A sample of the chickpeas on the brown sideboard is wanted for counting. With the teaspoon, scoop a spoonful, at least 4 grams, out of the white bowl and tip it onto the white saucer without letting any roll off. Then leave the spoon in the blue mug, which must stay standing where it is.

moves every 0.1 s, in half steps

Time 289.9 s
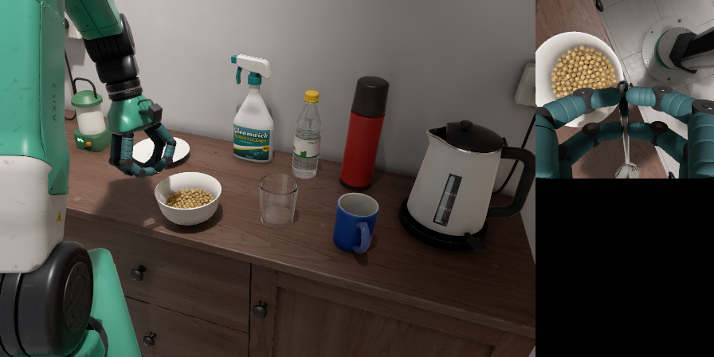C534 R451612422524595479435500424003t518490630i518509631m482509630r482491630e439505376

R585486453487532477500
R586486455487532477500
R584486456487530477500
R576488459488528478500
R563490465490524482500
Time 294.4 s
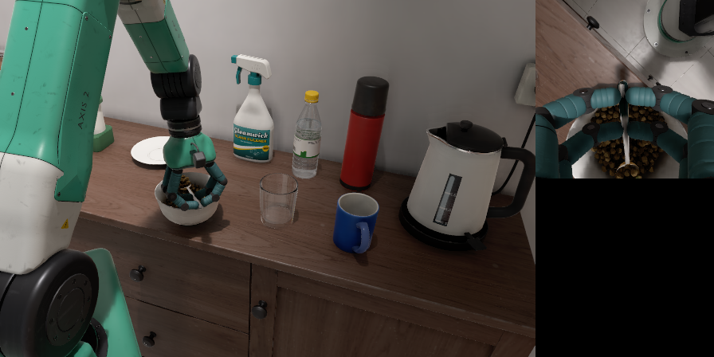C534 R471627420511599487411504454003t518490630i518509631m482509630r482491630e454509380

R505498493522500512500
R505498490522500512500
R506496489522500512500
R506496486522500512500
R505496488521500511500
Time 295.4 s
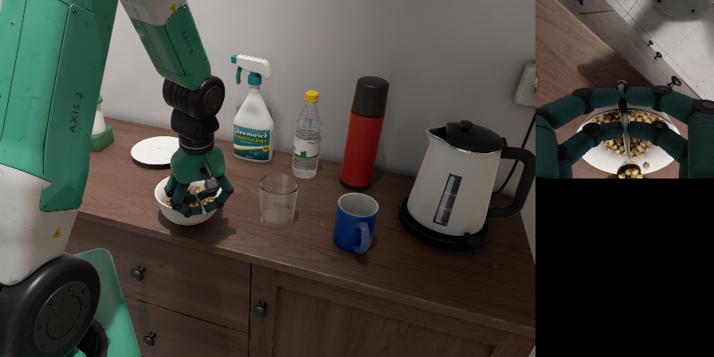C534 R473626417497599514411503455004t518489630i518508630m482510631r482491630e459502368

hold
hold
hold
hold
hold
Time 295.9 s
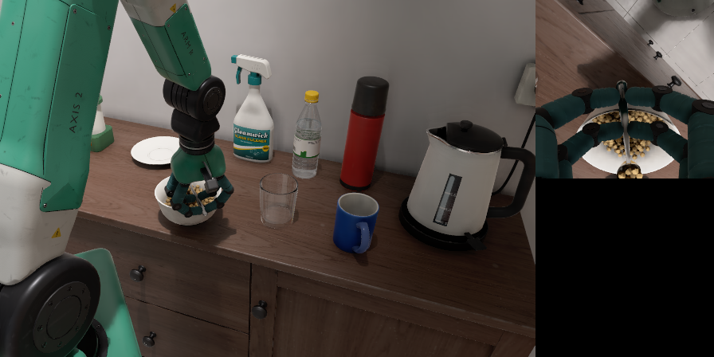C534 R473626417497599514411503455004t518489630i518508630m482510631r482491630e459502368

hold
R500498500
R500494503
R498492507500498500500
R495490515500496500500
R493490525497494500500
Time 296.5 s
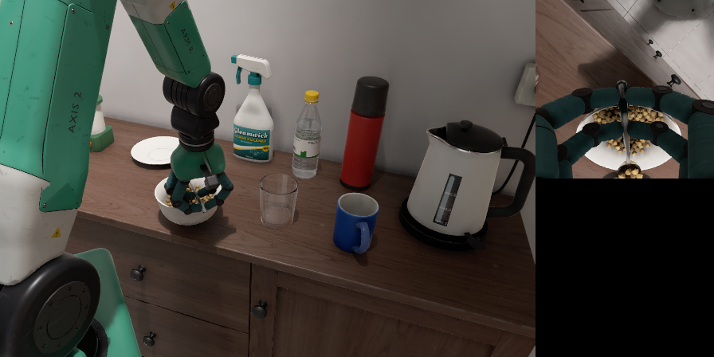C534 R473625418497599514411503455004t518489630i518508630m482510631r482491630e458502367

R490490536497492500500t500502500i500495497m500496498
R488492546499490499500
R484494554500488500500
R483496564500484500500
R481498571500484500500
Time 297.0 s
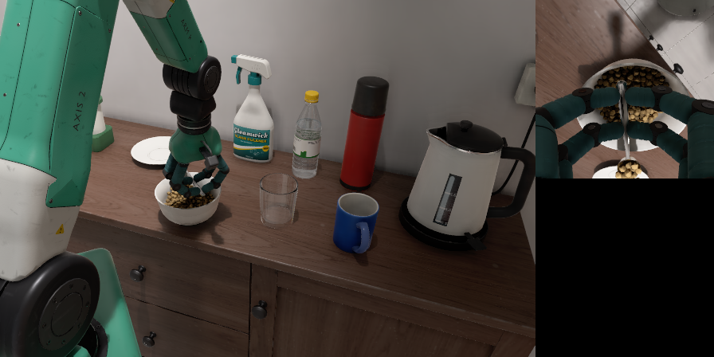C534 R470623428496599512415503448004t518489631i518508630m482509630r482491630e457505373

R479498575500484500500t500503499i500495498m500495497r500505497
R479498573501484501500
R479498573501482501500
R481500574501482501500
R479500573501484499500
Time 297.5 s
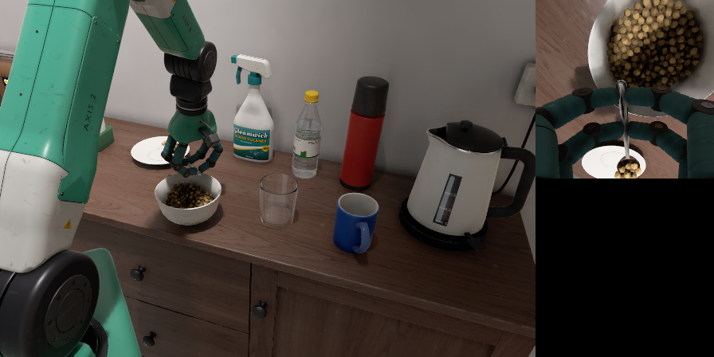C534 R465623448494599511424503435004t518489631i518508630m482509630r482491630e455512384

R481502571501484499500
R480506567500484497500
R483512564499486499500
R486516559497488497500
R484520554497488497500
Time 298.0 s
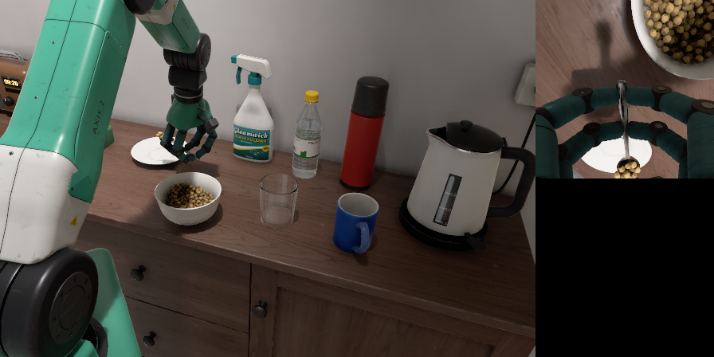C534 R460624462494599509432503427004t518489631i518508630m482509630r482491631e453521395

R486526550497488494500
R486530547496488493500
R489532545496490493500
R488532543496490493500
R489530539497492494500
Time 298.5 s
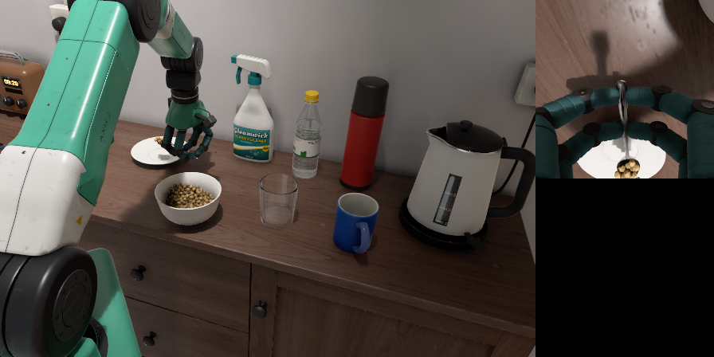C534 R457632475499600505440503420004t518489631i518508630m482509630r482491631e451533405

R490528536497492494500
R493524531496494496500
R493520525497494497500
R495514518499496496500
R497508511
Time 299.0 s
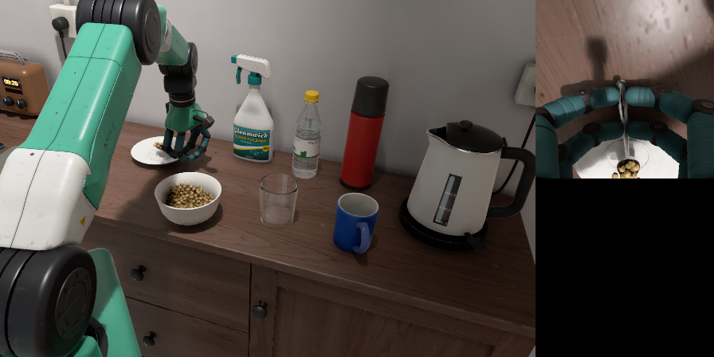C534 R455637482503600502445503417004t518489631i518508630m482509630r482491631e449543412

hold
R500502503
Rt500504497m500496498r500505497
hold
hold
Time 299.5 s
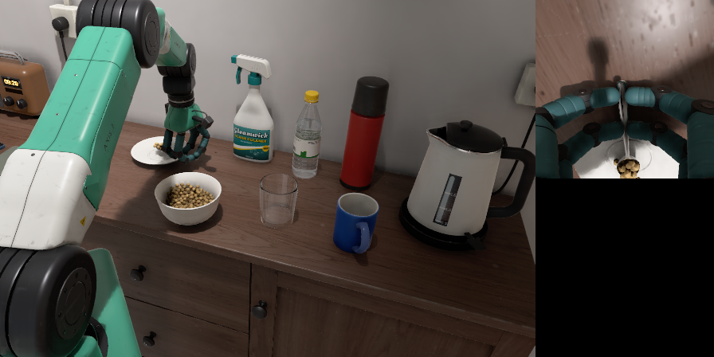C534 R455638482504600503445504417004t518489631i518508630m482509630r482491631e448544412

R500498500499498501500
hold
R500500500
hold
hold
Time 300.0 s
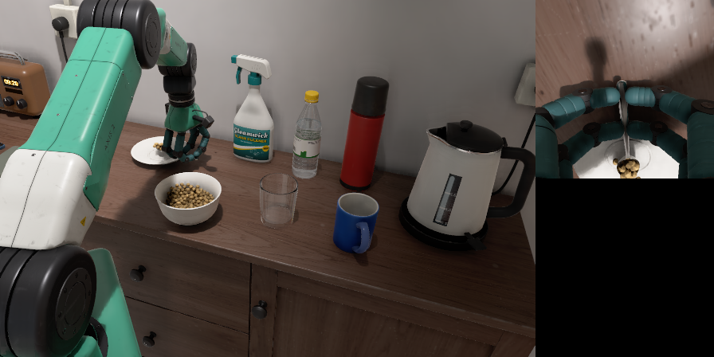C534 R455638482503600502446503416004t518489631i518508630m482509630r482491631e448544412

hold
R501500501503500497500
R501498501505498493500
R503496503506496486500t500504498i500494497r500504498
R504492504507492478500
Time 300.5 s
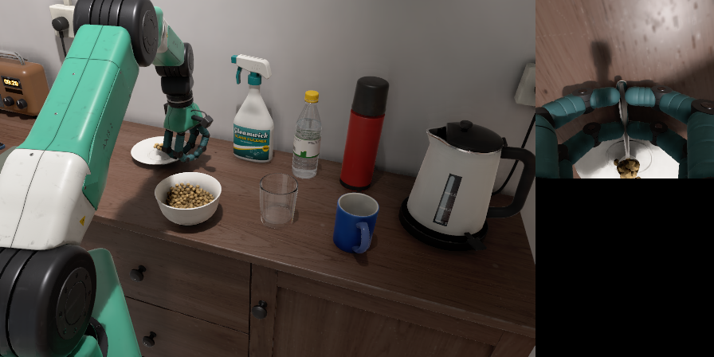C534 R456638483507600504447507416004t518489631i518508630m482509630r482491631e447543412

R504488507506490473500
R501484507504488469500
R500480508502488466500
R498478510500488467500
R497478508500488467500
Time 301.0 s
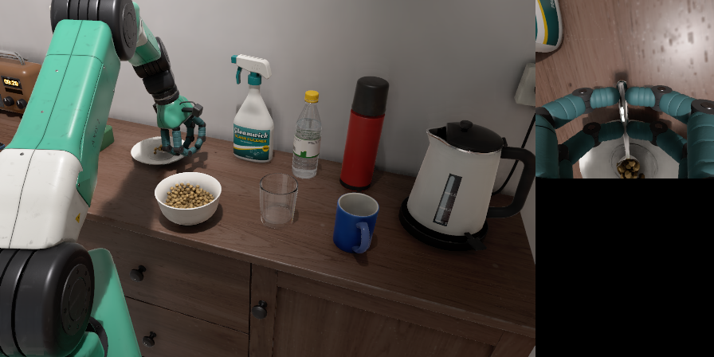C534 R457633485531595509459522412004t518489631i518508630m482509630r482491631e439541411

R497480508502490469500
R493480507502490469500
R494480508501490472500
R494480508501488472500
R494480508503488470500
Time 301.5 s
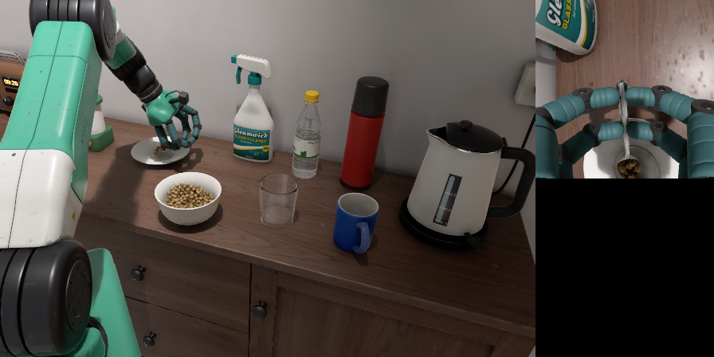C534 R456629487550585513472530409004t518489631i518508630m482509630r482491631e432542411

R493482507503488470500
R493482504503490470500
R493482504504490469500
R493480504504490469500
R491478505507492469500
